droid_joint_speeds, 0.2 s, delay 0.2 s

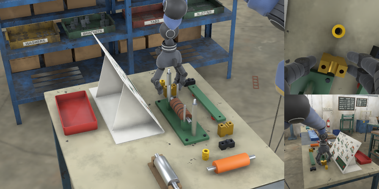R joints 136 56 -136 129 -70 14 -26, 580 -362 37, 1 0 -100, -100 -4 -1, 62, tips 0 -43 176, 15 40 178, -15 43 178. Torso joints 517. Base. Camera 1438 1013 1034, -39 -75 -54, -87 48 -3

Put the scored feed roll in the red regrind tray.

[0.14, 0.01, 0.08, -0.01, -0.13, 0.17, -0.02, 0.65, 0.000, 0.016, -0.003, 0.000, -0.014, -0.003, 0.000, -0.009, -0.002, 0.000, 0.000, 0.000, 0.00]
